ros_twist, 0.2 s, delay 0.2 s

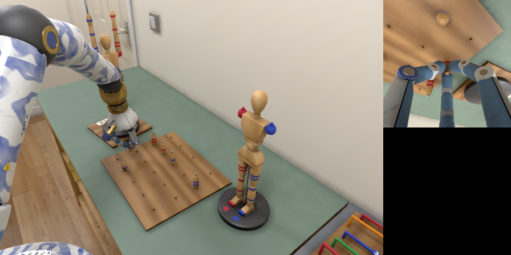R 456 421 74, 13 9 -99, -13 99 7, 8, tips 0 -12 146, 11 6 146, -11 6 146. Base. Camera 204 -283 624, 48 67 -56, 81 -59 -1

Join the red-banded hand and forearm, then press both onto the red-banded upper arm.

twist: {linear: {x: 0.165, y: -0.077, z: 0.064}, angular: {x: -0.02, y: 0.03, z: 0.00}}
gripper: {position: 0.000}
thumb: {thumb_x: 0.000, thumb_y: 0.000, thumb_z: 0.000}
index: {index_x: 0.000, index_y: 0.000, index_z: 0.000}
middle: {middle_x: 0.000, middle_y: 0.000, middle_z: 0.000}
cmd_vel: {linear: {x: 0.000, y: 0.000}, angular: {z: 0.00}}
